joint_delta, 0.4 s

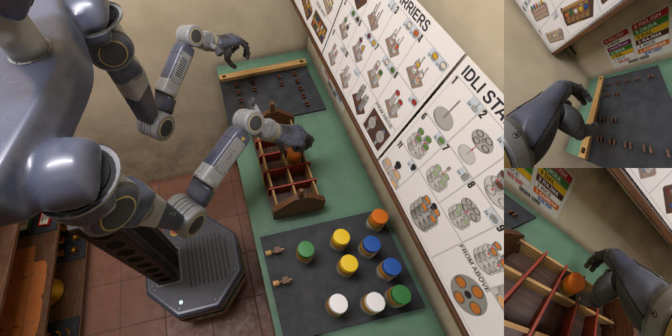R joints -41 24 0 80 -31 -70 43, 520 56 132, 15 -2 -99, 99 -1 15, 54, tips 15 12 125, 24 81 125, 6 82 125, -10 40 62, -22 39 57. L joints 19 6 29 110 18 -68 -19, 425 458 191, 26 5 -96, -84 -47 -25, 45, tips 15 -17 124, 24 -77 125, 6 -77 125, -10 -41 66, -22 -39 59. Torso joints 753. Base. Camera 308 -485 944, 6 52 -85, 97 -22 -6

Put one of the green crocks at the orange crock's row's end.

R560440527686567428356503t500498500i500502500m500502500r500500503l501500502 L500500500500500500500501t500500500i500500500m500500500r500500500l500500500 B500500500
